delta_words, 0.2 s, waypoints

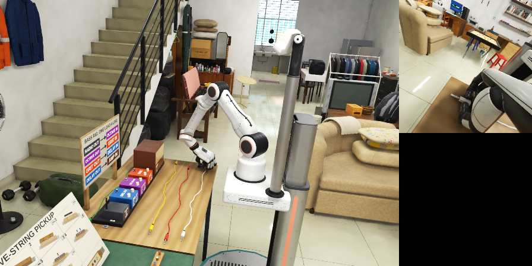R 103 914 1914, 3 98 21, 99 0 -16, 0, tips 25 52 153, 27 81 155, 9 61 99, -14 57 89, -30 56 80. Base. Camera 910, 2 33 95, 100 -6 0

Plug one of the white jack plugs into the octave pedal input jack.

R left 2 up 18 near 9 ccw 1 open 1t502514494i502486494m500500496r500501496l501501497
